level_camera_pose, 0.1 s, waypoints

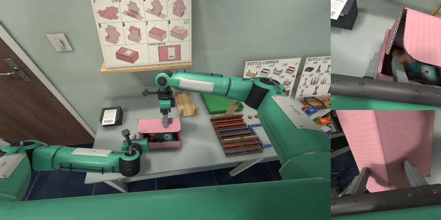R 0 523 369, 1 93 -38, -4 38 92, 74. L -138 592 315, -6 58 81, 99 -5 11, 26. Base. Head -4 50. Camera 1440, 0 77 64, 100 0 0
R500631342501593462496538592074 L465648329494558581599495511026 B500500500 E500500

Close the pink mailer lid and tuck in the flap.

R500631342501593462496538593074 L454645325494558581599495511030 B500501500 E497500
